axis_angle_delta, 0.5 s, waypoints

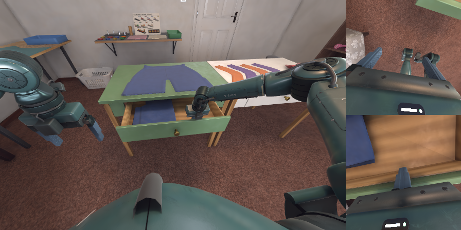R 555 -199 85, 27 -1 -96, 1 -100 1, 0. L 359 240 261, 1 0 -100, 0 -100 0, 110. Base. Head -9 43. Camera 112 -12 556, 72 -11 -68, -15 -99 0

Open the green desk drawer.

right position: -3.4 0.0 -0.2; rotation: -0.14 0.99 0.06 1.1
left position: -0.1 0.0 0.0; rotation: 0.11 -0.99 0.00 0.1
base: 0.0 0.0 0.0
